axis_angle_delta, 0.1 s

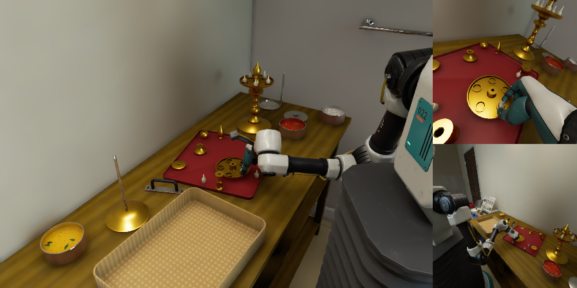R 368 -423 32, 31 -4 -95, -11 -99 0, 7, tips 15 31 124, 16 62 125, 7 44 66, -10 41 60, -22 41 54. Base. Camera 423 505 728, 4 -84 -54, -100 -3 -2

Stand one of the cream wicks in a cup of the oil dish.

position: 0.0 0.0 0.0; gripper: 0.8; thumb: 0.0 -0.1 0.0; index: 0.0 0.0 0.1; middle: 0.0 0.0 0.0; ring: 0.0 0.0 0.0; little: 0.1 0.0 0.0
base: 0.0 0.0 0.0
